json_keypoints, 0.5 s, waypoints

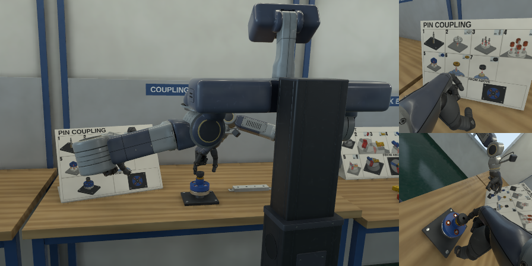R 469 92 117, 0 0 -100, -21 98 0, 45, tips 15 9 124, 15 94 125, 6 44 74, -10 40 66, -21 39 60. L 503 433 110, 36 -41 -84, -75 -67 1, 27, tips 16 -18 106, 16 -76 108, 6 -43 74, -10 -40 66, -22 -39 60. Base. Camera -819 458 548, 95 -25 -20, -25 -97 3
{"right": {"points": [468.7, 92.3, 236.8, 475.7, 60.4, 116.8, 462.2, 124.0, 116.7], "thumb": [14.7, 9.0, 124.4], "index": [14.8, 94.5, 124.5], "middle": [6.0, 43.5, 74.2], "ring": [-10.2, 40.2, 66.4], "little": [-21.3, 38.8, 59.8]}, "left": {"points": [459.2, 482.2, 210.4, 485.1, 417.0, 110.3, 520.3, 448.4, 110.1], "thumb": [16.3, -17.5, 106.4], "index": [16.3, -76.1, 107.7], "middle": [6.5, -43.3, 73.9], "ring": [-9.9, -40.3, 65.6], "little": [-21.5, -39.2, 59.6]}, "base": [0.0, 0.0, 0.000]}

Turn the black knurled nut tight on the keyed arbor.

{"right": {"points": [450.3, 69.4, 236.8, 462.5, 43.4, 116.7, 439.5, 96.4, 116.8], "index": [15.0, 79.6, 124.5], "middle": [6.0, 43.5, 74.3], "ring": [-10.3, 40.2, 66.5], "little": [-20.9, 38.9, 59.9]}, "left": {"points": [457.4, 481.2, 212.1, 483.7, 416.2, 111.9, 518.6, 447.4, 111.7], "thumb": [16.0, -18.2, 106.8], "middle": [6.5, -43.3, 74.0], "ring": [-10.0, -39.9, 66.2], "little": [-20.7, -38.7, 59.7]}, "base": [0.2, -0.4, -0.001]}
